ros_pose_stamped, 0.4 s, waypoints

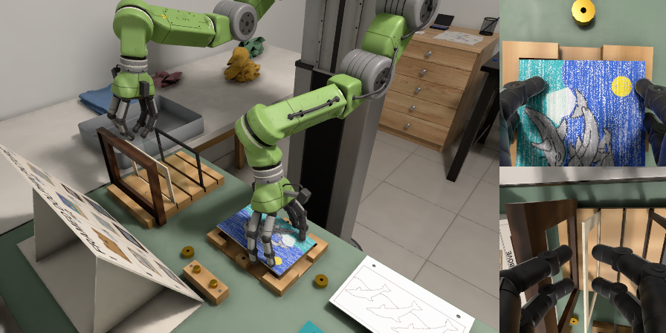R 505 -197 177, 21 -1 -98, -98 0 -21, 17, tips 18 -17 147, 18 17 146, -18 16 146, -18 -17 146. L 437 224 43, 6 34 -94, 100 0 6, 86, tips 19 58 149, 18 -44 148, -18 -71 146, -18 69 147. Base. Camera 866 528 610, -60 -56 -58, -68 73 0
right_pose: {position: {x: 0.5052, y: -0.1971, z: 0.1767}, orientation: {x: -0.703, y: 0.703, z: -0.077, w: 0.071}}
right_gripper: {position: 0.0174}
right_thumb: {thumb_x: 0.0184, thumb_y: -0.0167, thumb_z: 0.1466}
right_index: {index_x: 0.0184, index_y: 0.0167, index_z: 0.1464}
right_middle: {middle_x: -0.0184, middle_y: 0.0164, middle_z: 0.1462}
right_ring: {ring_x: -0.0184, ring_y: -0.0168, ring_z: 0.1461}
left_pose: {position: {x: 0.4367, y: 0.2242, z: 0.0429}, orientation: {x: -0.693, y: -0.699, z: -0.143, w: 0.098}}
left_gripper: {position: 0.0863}
left_thumb: {thumb_x: 0.0185, thumb_y: 0.0581, thumb_z: 0.1490}
left_index: {index_x: 0.0184, index_y: -0.0442, index_z: 0.1482}
left_middle: {middle_x: -0.0184, middle_y: -0.0714, middle_z: 0.1460}
left_ring: {ring_x: -0.0184, ring_y: 0.0691, ring_z: 0.1465}
base: {forward: 0.0000, left: 0.0000, turn_left: 0.000}

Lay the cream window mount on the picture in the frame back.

right_pose: {position: {x: 0.5059, y: -0.1971, z: 0.1415}, orientation: {x: -0.703, y: 0.703, z: -0.077, w: 0.071}}
right_gripper: {position: 0.0057}
right_thumb: {thumb_x: 0.0184, thumb_y: -0.0099, thumb_z: 0.1466}
right_index: {index_x: 0.0184, index_y: 0.0108, index_z: 0.1464}
right_middle: {middle_x: -0.0184, middle_y: 0.0124, middle_z: 0.1462}
right_ring: {ring_x: -0.0184, ring_y: -0.0128, ring_z: 0.1461}
left_pose: {position: {x: 0.4376, y: 0.2257, z: 0.0355}, orientation: {x: -0.692, y: -0.696, z: -0.155, w: 0.113}}
left_gripper: {position: 0.0824}
left_thumb: {thumb_x: 0.0185, thumb_y: 0.0550, thumb_z: 0.1499}
left_index: {index_x: 0.0184, index_y: -0.0433, index_z: 0.1484}
left_middle: {middle_x: -0.0184, middle_y: -0.0454, middle_z: 0.1510}
left_ring: {ring_x: -0.0184, ring_y: 0.0491, ring_z: 0.1505}
base: {forward: -0.0003, left: 0.0004, turn_left: 0.000}
